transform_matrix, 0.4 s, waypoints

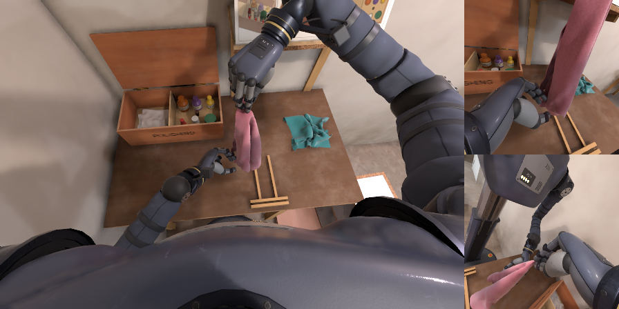R 385 -66 432, -18 22 -96, -64 71 28, 0, tips 15 37 125, 24 49 125, 7 49 126, -10 43 56, -22 42 51. L 346 -30 177, 0 -74 -67, -100 0 0, 24, tips 15 -27 124, 24 -66 125, 6 -66 125, -10 -40 66, -22 -39 60. Base. Head -6 66. Camera 109 -6 783, 41 -4 -91, -10 -100 0
right matrix: -0.743 -0.645 -0.180 0.385 -0.669 0.711 0.217 -0.066 -0.012 0.282 -0.959 0.432; gripper: 0.000; thumb: 0.015 0.037 0.125; index: 0.024 0.049 0.125; middle: 0.007 0.049 0.126; ring: -0.010 0.043 0.056; little: -0.022 0.042 0.051
left matrix: -0.001 -1.000 -0.001 0.346 -0.668 0.001 -0.744 -0.030 0.744 0.000 -0.668 0.177; gripper: 0.024; thumb: 0.015 -0.027 0.124; index: 0.024 -0.066 0.125; middle: 0.006 -0.066 0.125; ring: -0.010 -0.040 0.066; little: -0.022 -0.039 0.060
base: 0.000 0.000 0.000
head: -0.100 1.149

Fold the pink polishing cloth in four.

right matrix: -0.743 -0.645 -0.181 0.386 -0.669 0.711 0.217 -0.065 -0.011 0.282 -0.959 0.433; thumb: 0.016 0.050 0.121; index: 0.022 0.045 0.124; middle: 0.006 0.042 0.122; little: -0.021 0.041 0.051
left matrix: -0.033 -0.999 -0.036 0.355 -0.667 0.049 -0.744 -0.038 0.745 -0.001 -0.667 0.177; little: -0.021 -0.039 0.060
base: 0.000 0.000 0.001
